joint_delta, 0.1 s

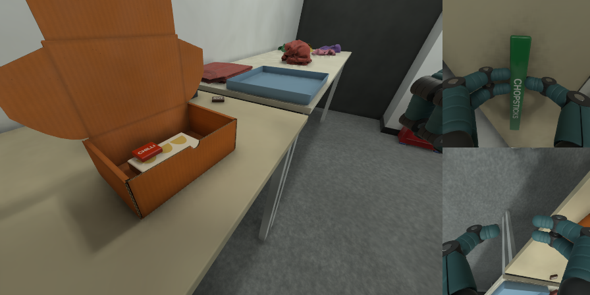R joints 82 88 -75 135 91 -68 -25, 347 -239 154, 7 14 -99, -1 99 14, 43, tips 0 -31 129, 12 29 130, -12 29 130. L joints 77 86 -112 56 127 -56 11, 387 678 25, -4 4 -100, -80 -60 0, 17, tips 0 20 129, 12 -15 131, -12 -14 131. Torso joints 471. Base. Head 0 35. Camera 196 0 259, 82 0 -57, 0 -100 0

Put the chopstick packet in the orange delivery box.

R500500500500500500500501t500500500i500500500m500501500 L510509501508491491505486t500496498i500504499m500504498
